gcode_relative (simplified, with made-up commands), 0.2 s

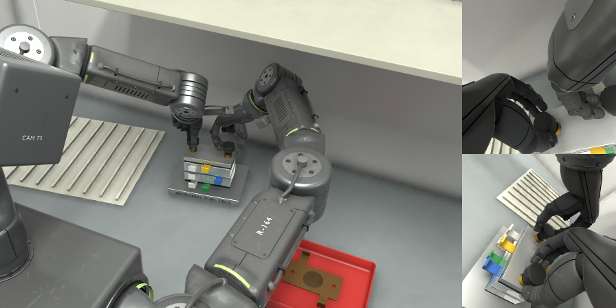R 629 -45 923, -1 0 -100, -4 100 0, 28, tips 12 19 105, 20 60 105, 5 60 105, -8 34 54, -19 34 48. L 616 39 926, 0 0 -100, -87 -50 0, 29, tips 13 -18 105, 20 -60 106, 5 -59 105, -8 -34 54, -18 -33 48. Base. Camera -169 -349 1575, 74 27 -62, 38 -92 4

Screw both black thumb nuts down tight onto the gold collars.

T1 G91 G1 X0.5 Y0.0 Z0.2 A0.1 B0.0 C1.1 S28.2
T1 M100 (little) 0.4 0.0 1.0
T2 G91 G1 X0.3 Y-0.2 Z-0.3 A-0.3 B-0.1 C1.2 S27.9
T2 M100 (ring) -1.0 -0.2 1.2
T2 M100 (little) -0.2 0.0 0.9
